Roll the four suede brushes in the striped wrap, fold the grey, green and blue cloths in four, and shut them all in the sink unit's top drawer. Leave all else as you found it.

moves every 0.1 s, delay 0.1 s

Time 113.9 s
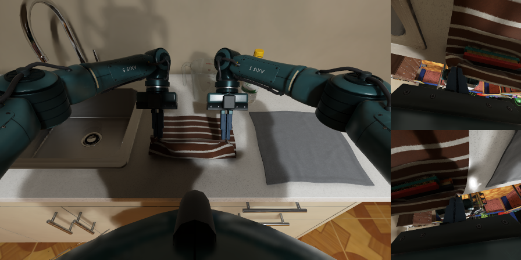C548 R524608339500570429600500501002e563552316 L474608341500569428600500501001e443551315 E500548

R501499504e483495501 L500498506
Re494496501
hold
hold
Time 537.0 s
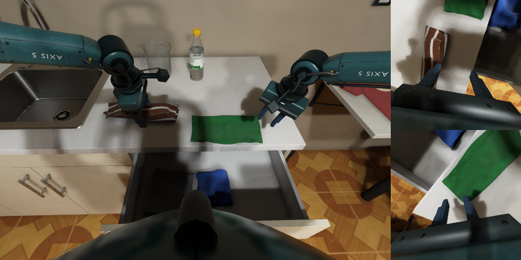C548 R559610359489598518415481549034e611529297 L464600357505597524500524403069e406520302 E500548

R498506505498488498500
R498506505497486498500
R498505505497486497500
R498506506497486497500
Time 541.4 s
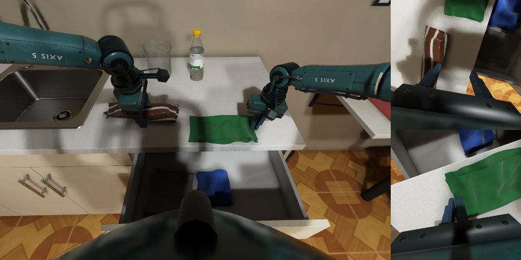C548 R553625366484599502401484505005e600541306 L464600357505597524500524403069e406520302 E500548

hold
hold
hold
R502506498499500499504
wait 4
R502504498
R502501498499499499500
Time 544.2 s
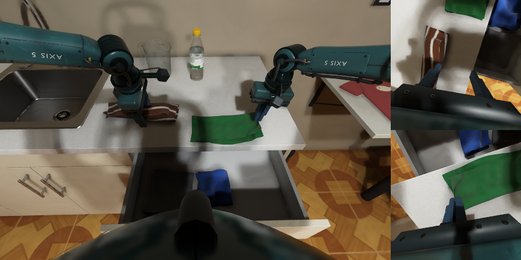C548 R554613365488599502401488503003e601533305 L464600357505597524500524403069e406520302 E500548

R497487500500499499500
R496484500500499498500
R496483500500499498500
R496483500500499498500
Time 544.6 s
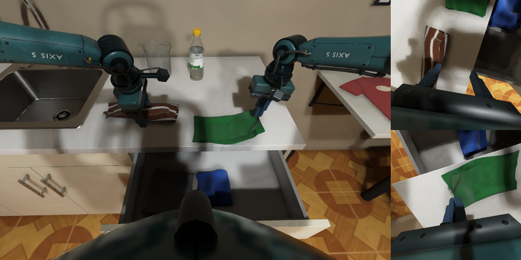C548 R552605365491600502400491501003e600530305 L464600357505597524500524403069e406520302 E500548

R496482500
R496481500500499499500
R496480500500499498500
R497481499
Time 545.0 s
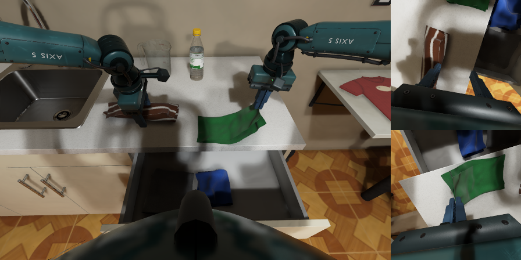C548 R551597365493600502400493500003e599526305 L464600357505597524500524403069e406520302 E500548

R497481500500500498500
R497481500
R497479500500500499500
R497478499500500498500e496486498
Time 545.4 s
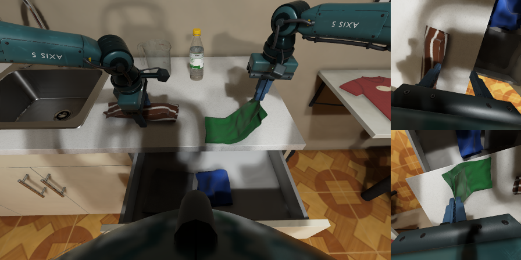C548 R550589365495600502400495500003e597522305 L464600357505597524500524403069e406520302 E500548

R497477499501500498500e495484498
R497476500
R498477499500500499500
R498479500500500498500
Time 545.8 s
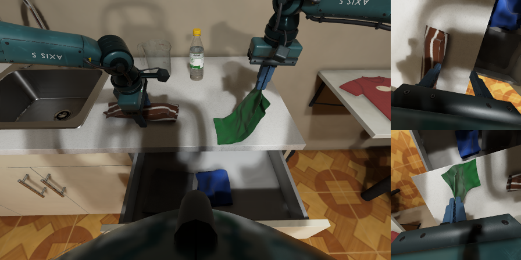C548 R548579365497600503400497500003e596516304 L464600357505597524500524403069e406520302 E500548

R498481500
R498484500500500499500
R499489499
R500494500
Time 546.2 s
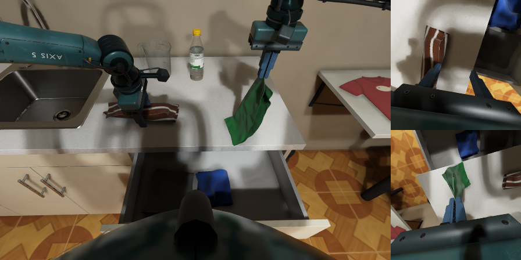C548 R548571365500600503400500500003e594513303 L464600357505597524500524403069e406520302 E500548

R500498500
hold
hold
R500499500501500500500
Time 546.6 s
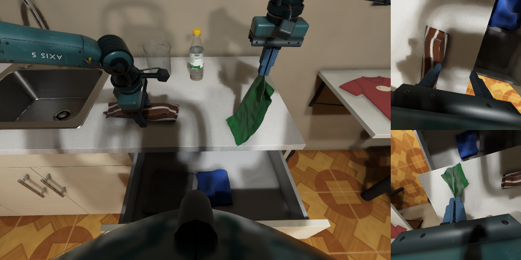C548 R548570365500600503400500500003e594513303 L464600357505597524500524403069e406520302 E500548

R501495499
R502489497
R502485495
R503484493
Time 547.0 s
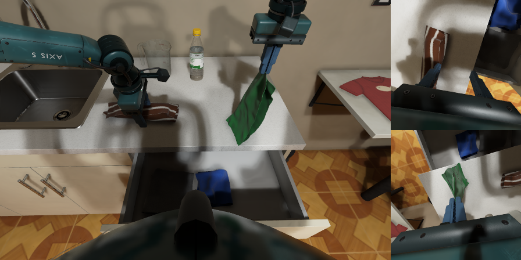C548 R548567364499600504400499500003e595511302 L464600357505597524500524403069e406520302 E500548

R503486492
R504490492
R507494490
R509496487499499500500
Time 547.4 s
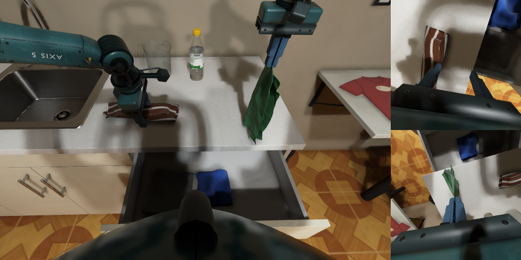C548 R550561360500600504400500500003e599509299 L464600357505597524500524403069e406520302 E500548

R512498484
R514499482500499500500
R515499481e518497484
R515499481
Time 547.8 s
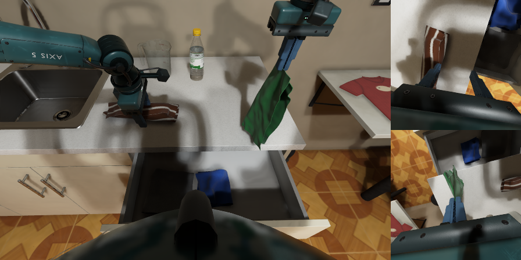C548 R556560352499600504400500499003e606508293 L464600357505597524500524403069e405520302 E500548

R514499481
R513501481
R513503481
R513505480499499499500
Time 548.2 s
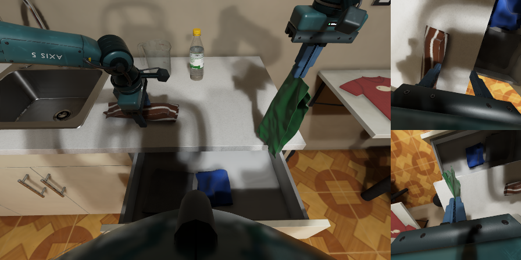C548 R562560345499600504400499499003e614510286 L464600357505597524500524403069e406520302 E500548

R512507479
R511508479498500500500
R511509481
R510510484
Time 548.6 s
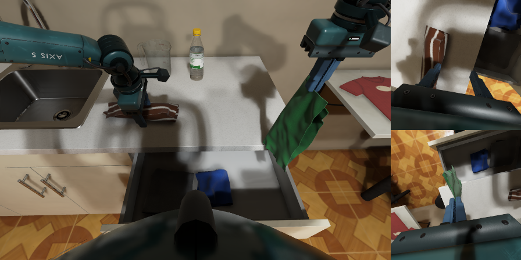C548 R567564335500600502400500498003e621513280 L464600357505597524500524403069e406520302 E500548

R507511489
R505511492e506503493
R504513495
R504515497
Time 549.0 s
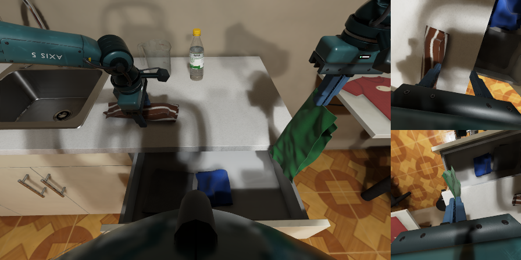C548 R570569331500600502400500498003e624516276 L464600357505597524500524403069e406520302 E500548

R503518498
R503519499
R502520499
R502519499
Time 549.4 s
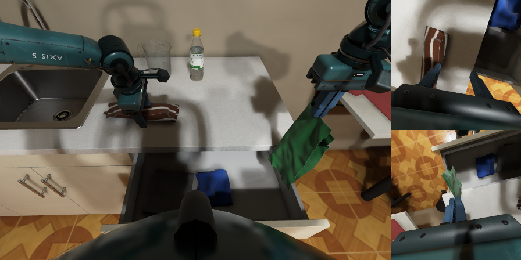C548 R572577330500600502400500498003e626519276 L464600357505597524500524403069e406520302 E500548

R502518499
R502516499
R501514499
R501510499
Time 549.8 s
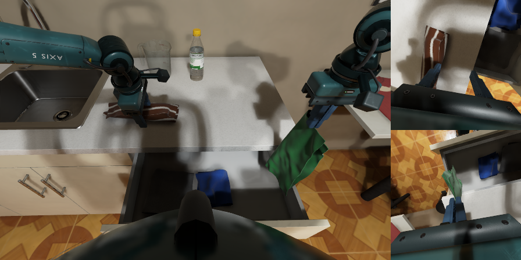C548 R572585329500600502400500498003e626522276 L464600357505597524500524403069e406520302 E500548

R500505499
hold
R500500500
hold
